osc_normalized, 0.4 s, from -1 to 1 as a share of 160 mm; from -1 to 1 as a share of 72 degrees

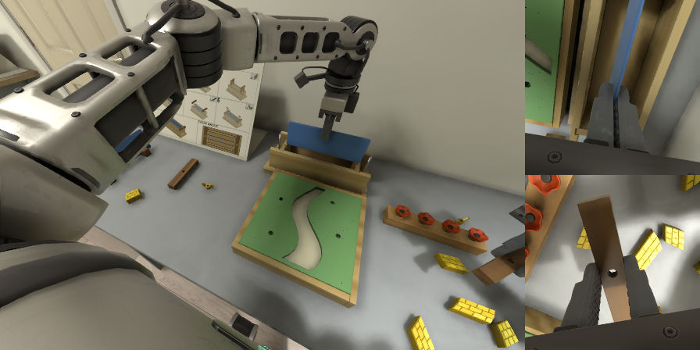R 393 -292 971, 0 0 -100, -69 -73 0, 23. L 560 68 1004, 0 0 -100, 100 3 0, 2. Base. Head 26 47. Camera 112 35 1298, 61 30 -73, 44 -90 0

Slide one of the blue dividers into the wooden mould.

[0.000, 0.000, 0.000, 0.000, 0.000, 0.000, 1.00, -0.001, 0.000, -0.157, 0.000, 0.000, 0.000, 1.00, 0.000, 0.000, 0.000, 0.000, 0.000]
